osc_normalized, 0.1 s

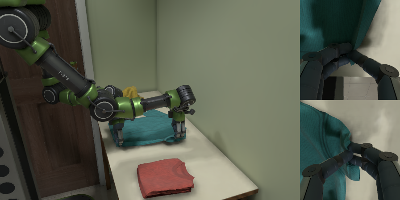R 657 -177 44, 0 -5 -100, 0 -100 5, 0, tips 0 -4 141, 12 7 144, -12 6 144. L 388 -111 22, 0 -7 -100, 0 -100 7, 0, tips 0 6 142, 12 -6 144, -12 -6 144. Base. Camera 235 -1055 649, 28 87 -40, 95 -32 -2

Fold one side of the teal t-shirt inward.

[-0.003, 0.036, 0.039, -0.026, 0.002, -0.001, 1.00, 0.000, 0.000, 0.000, 0.000, 0.000, 0.000, 0.000, 0.000, 0.000, -0.001, 0.007, 0.014, -0.038, -0.005, -0.001, 1.00, 0.000, 0.000, 0.000, 0.000, 0.000, 0.000, 0.000, 0.000, 0.000, 0.000, 0.000, 0.000]
